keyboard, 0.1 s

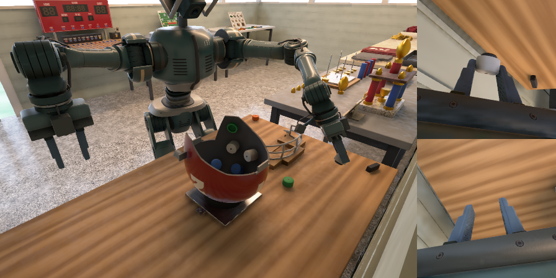R -298 300 425, -1 100 0, 78 0 62, 41. L 407 412 589, 43 83 -35, 27 25 93, 34. Base. Camera 556, 0 51 86, 100 0 0

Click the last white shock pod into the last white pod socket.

L> a25 r13 s4 k1 q1 j3 x34
